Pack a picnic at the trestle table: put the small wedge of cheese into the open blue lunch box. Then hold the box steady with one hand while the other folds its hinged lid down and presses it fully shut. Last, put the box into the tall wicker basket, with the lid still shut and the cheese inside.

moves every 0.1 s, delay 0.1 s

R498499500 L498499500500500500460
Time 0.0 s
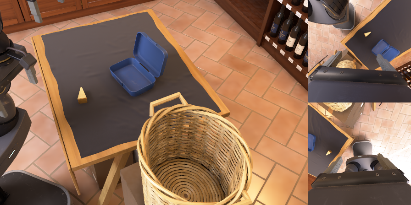C548 R422645391500600500463500407110e355614361 L425637474500600500537500593110e355611470

L498506501500502500500
L499518504500506500500
R499500499 L499533508500510500500
L499546511500514500500
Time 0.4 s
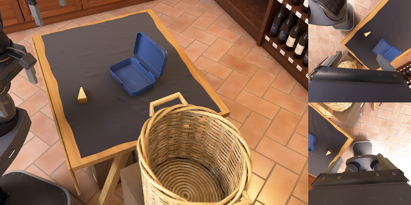C548 R422645391500600500463500407110e355614361 L426640475500600500540500592110e353611470

L499554513500516499500
L500557514500517499500
L500556515500517499500e497500500
L500556515500518500500e501500501
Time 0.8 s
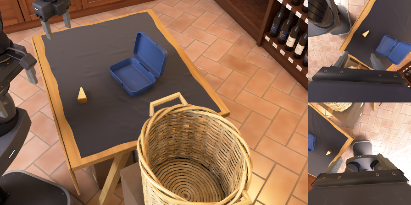C548 R422646390500600500463500407110e355614361 L426661480500600500559500581070e349612469

L499557514501518500500e505500503
L500556513501517500500
L500557514500517499500
L500556514500517499500
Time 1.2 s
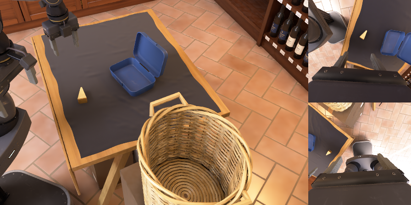C548 R422646390500600500463500407110e355614361 L426688486499600500579501561070e351611471

L499556513500516499500
L499556511500516500500
L500557509500515500500
L500557508501514499500
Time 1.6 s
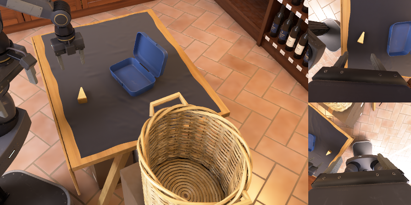C548 R422645390500600500463500407110e355614361 L427709491500600499590501544070e360612476

L499558506501513499500
L499558504501512499500
L499550502500509500500
L499540500500507500500
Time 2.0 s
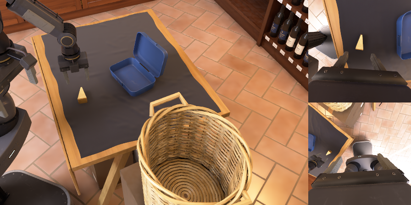C548 R422646391500600500463500407110e355614361 L427733494500600500597500526070e376615484

L499522500500504499500
hold
L499500500
L499499499
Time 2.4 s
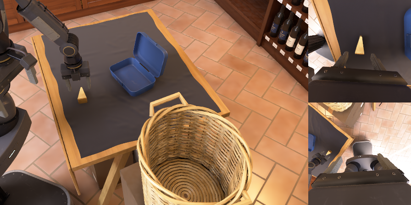C548 R422646391500600500463500407110e355614361 L427744494500600499598500519070e386619489

hold
L499503500
L499508500
L499516500
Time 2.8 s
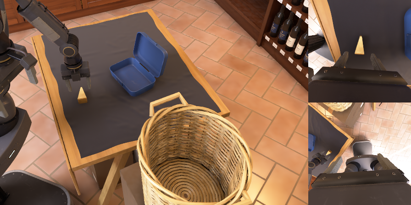C548 R422646391500600500463500407110e355614361 L427745494500600500598500519070e386619489

L499522500
L499526500
L499527501e524517512
L499523500e521516510
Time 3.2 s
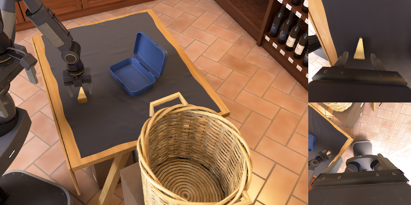C548 R422646391500600500463500407110e355614361 L427755494500600499598500519070e394624492

L498518500e517513507
L499510500e511508503
L499504500e505504501
L499500500e501501500
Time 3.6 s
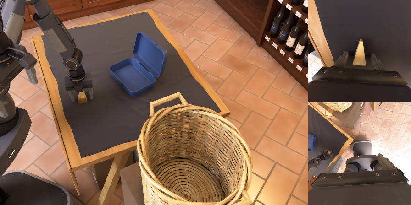C548 R422645391500600500463500407110e355614361 L427762495500600499598500519070e401629495

hold
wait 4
L499498499
hold
hold
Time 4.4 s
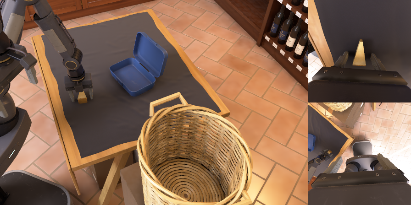C548 R422646391500600500463500407110e355614361 L427762495500600500598500519070e401629495

hold
L498499500500500500460
L498499500500500500460
L499499500500500500460
L499500499501500500463
hold
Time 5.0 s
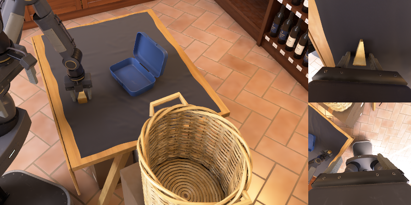C548 R422646391500600500463500407110e355614361 L427761495500600499598500519050e401629495

L499499499500500500500
hold
hold
L499499500500500500491
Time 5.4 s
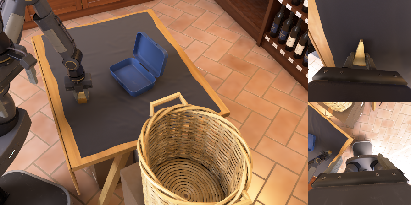C548 R422646391500600500463500407110e355614361 L427762495500600500598500519033e401629495

hold
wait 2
L499489499
L500477500
L504465504500498500500
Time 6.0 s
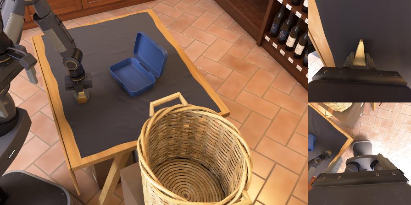C548 R422646391500600500463500407110e355614361 L427760495500600500598500519033e400628495

L511460508500496500500
L523467516500494500500
L533479522500491500500
L540490528500489500500
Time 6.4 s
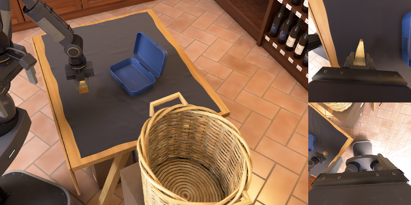C548 R422645390500600500463500407110e355614361 L432746498500600500597500524033e390622492

L541496529500489500500
L540499530500489499500
L540499530500488499500
L539499531501488499500
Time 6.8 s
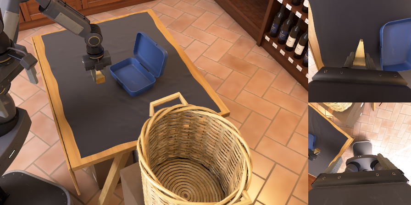C548 R422646391500600500463500407110e355614361 L447744508499600499593501537033e398627496

L539499532501488500500
L538499532501489500500
L538499531500489499500
L530499525500491499500
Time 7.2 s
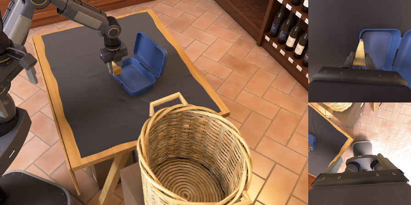C548 R422645391500600500463500407110e354614361 L463744521499600500585501552033e408637500

L522499519500493499500
L511499510
L503499504501499500500
hold
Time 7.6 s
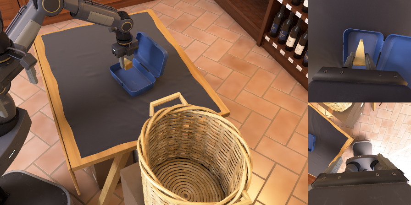C548 R422646391500600500463500407110e354614361 L475744531500600499579500562033e414645503

hold
L499505500
L499513500
L499523501
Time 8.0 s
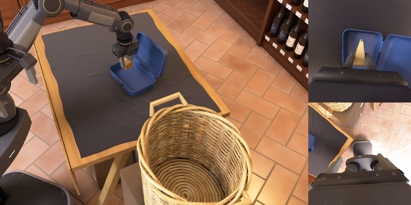C548 R422645390500600500463500407110e354614361 L475745531500600500579500562033e414645503

L500528501
L500527500
L499522500
L499515500
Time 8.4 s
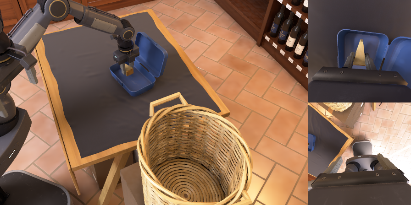C548 R422646391500600500463500407110e354614361 L475754532499600500579501562033e418651504

L499509499
L499503499
hold
hold
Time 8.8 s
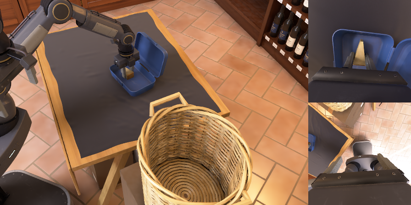C548 R422645391500600500463500407110e354614361 L475760532500600500579500562033e419654505

hold
L499499500500500500513
hold
hold
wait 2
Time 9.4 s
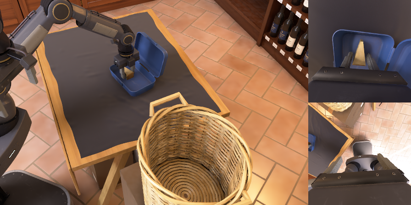C548 R422645391500600500463500407110e354614361 L475761532500600500579500562044e419654505

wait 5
L499493499
L499483499
L496471497501500499500
L491462493502501497500
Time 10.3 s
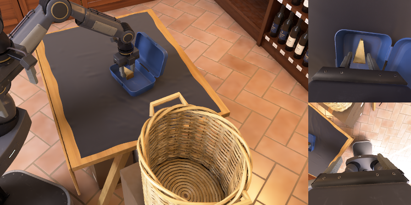C548 R422646391500600500463500407110e354614361 L475757532500600500579500562046e418652505

L480466486503501495500
L469479478505501493500
L467496476505501493500
L476511482504501495500
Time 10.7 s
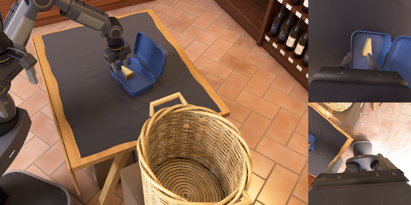C548 R422645390500600500463500407110e354614361 L466746525508600506579491560046e409638500

L488521491502501497500
L496526498
L500523501
L501518502
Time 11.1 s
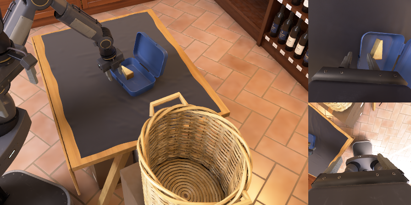C548 R422646391500600500463500407110e355614361 L462754522511599508579486559046e407636499

L500511500
hold
hold
L499499500
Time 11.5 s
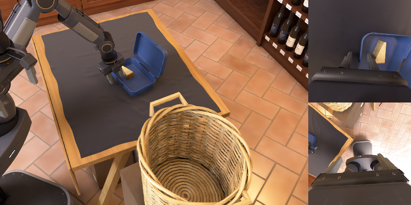C548 R422645391500600500463500407110e354614361 L463759523511599508579486559046e410639500

hold
L499499500500500500460
L499498499500500500460
L499498499500500500460
L499499499500500500460
hold
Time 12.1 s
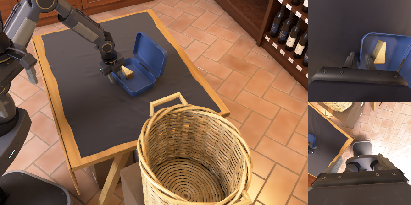C548 R422646391500600500463500407110e355614361 L463759523511599508579486559026e410639500

hold
hold
hold
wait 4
R500507499503498498460 L498488498
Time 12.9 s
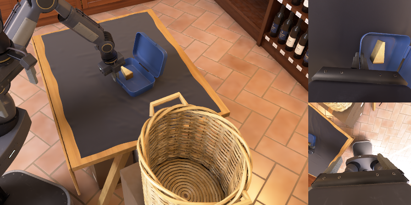C548 R422646391500600500463500407110e355614361 L463759523511599508579486559003e410639500

R503517499506495497460 L496479493
R506528498510493495460 L492477476501502499500
R509536498513490494500 L486483459501504499500
R509539498515489493463 L483490449500506499500
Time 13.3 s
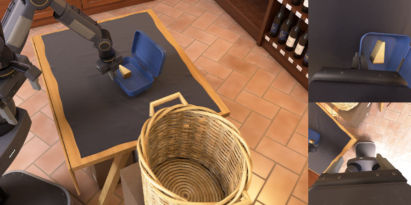C548 R424652391503600508469508405103e352613357 L461753519510599508580487559003e407634497

R510540499515489493500 L482494448500505499500
R510539500515489493500 L481497447500505499500
R510539499514489493500 L481497448500505499500
R509540498515489493500 L480497446500506500500
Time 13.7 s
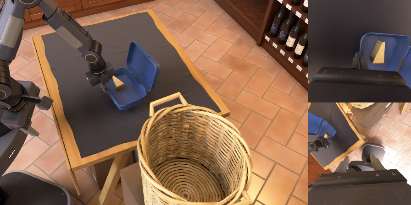C548 R428669390509595529486530406066e349613348 L454751498511599508584486553003e404627489

R509539498515490493500 L481497446500506500500
R509539498515490493500 L481498447500506499500
R509539499515489493500 L481500447500505499500e502494479
R508539499515489492500 L481501446500505499500
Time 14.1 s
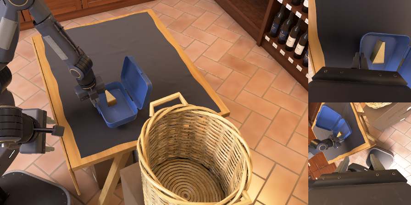C548 R433687390512585552506552415066e352616342 L446750473512599507588486545003e403623480

R508537499514489492500 L482501447500505499500
R507536500514489493500 L481501448499506499500
R507537501515489493500 L480501447499506500500
R507536501515489493500 L482501448500505500500
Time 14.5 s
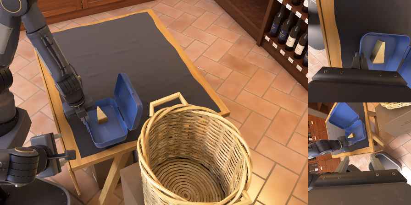C548 R437703390510571570524566429066e362623333 L438751452513599505592486538003e406622469

R507537501515489493500 L482503449500505499500
R507535501514489493500 L486509463500504499500
R505535502514490493500 L492515479
R505535503514490493500 L497514492499501499500
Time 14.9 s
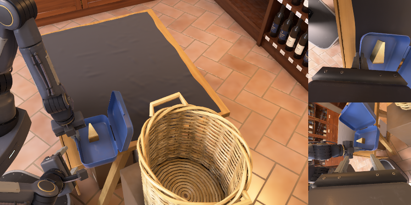C548 R440718390504554584541576449066e376638323 L432755434512599505594487532003e408622453

R506535502514489493500 L499510498
R505534503514489493500
R505534503514489493500e525556494 L500500500
R504535503515489493500e524560499
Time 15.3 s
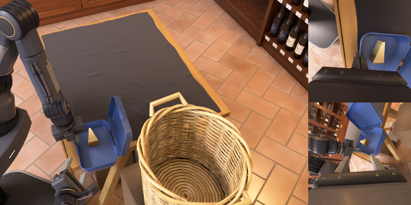C548 R443730391496539592552579469066e387659316 L432758432513599504594486532003e411625445

R505534503515489493500
R505534503515489493500
R505534503514489493500
R504534503514490493500
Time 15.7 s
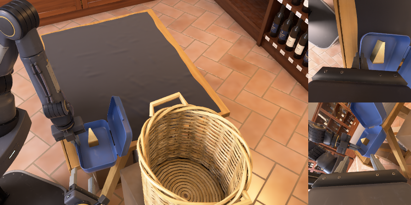C548 R445747392482517597564577499066e397684317 L432759432513599504594486532003e411625446

R504533503514490494500
R503527502511492495500
R501519501508494496500
R500510501
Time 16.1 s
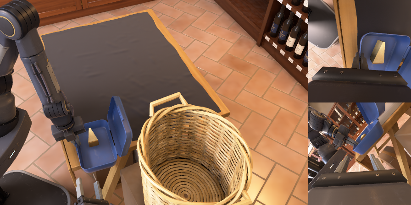C548 R447758393471503596568570519066e401710328 L432759432513599504594486532003e411625446

R499503500501499499500
hold
hold
hold
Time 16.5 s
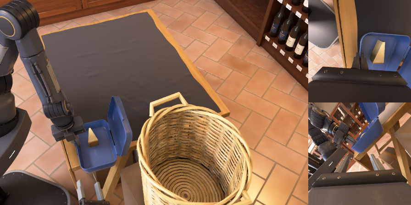C548 R447761393468500595569568523066e402716332 L432759432513599504594486532003e411625446

hold
R499499501
hold
R498498501
R498498500
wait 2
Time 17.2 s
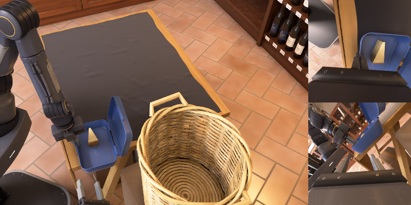C548 R447761393468500595569568523066e402715331 L432759432513599504594486532003e411625446

L499500500501500500540
L499500500501500500540
L499500500500500500540
L499500501500500500540
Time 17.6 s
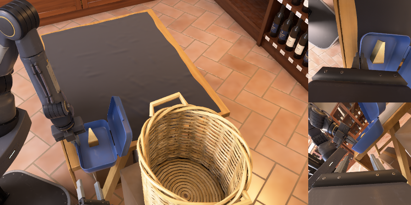C548 R447761393468500595569568523066e402715331 L432759432513599505594486532004e411625446

L499500501500500500540
L499499500500500500540
L499499500500500500540
hold
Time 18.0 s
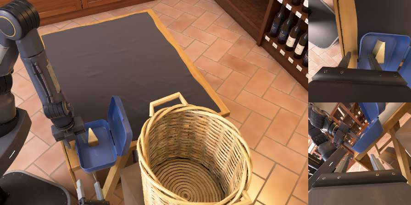C548 R447761393468500595569568523066e402715331 L432759432513599504594487532062e411625446

hold
L499500500
hold
hold
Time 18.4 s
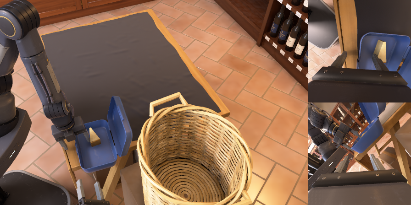C548 R447761393468500595569568523066e402715331 L432759432513599504594487532080e411625446

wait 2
L498494500
L497484499
R497499505 L499470499
R494499512 L504457500
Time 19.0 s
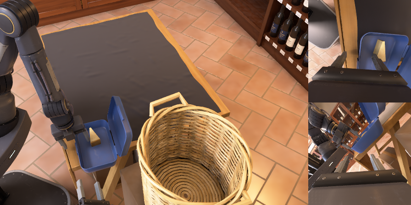C548 R447761393468500595569568523066e402715331 L432756432513599504594486532080e409623449

R491499520 L512452501499500502500
R490499526 L521453501499500504500
R490499527 L528455502498500505500
R490499525 L530457502498500505500
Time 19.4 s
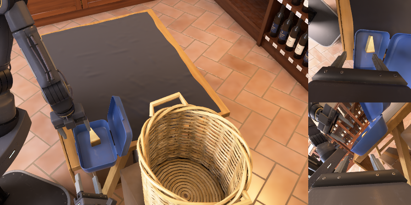C548 R444761401468500595569568523066e402713331 L436738433511599504594489532080e398618467

R492499521 L531457503499500504500
R494499516 L531457502499500504500
R496499510 L534460504499500504500
R497499504 L538466506499500503500
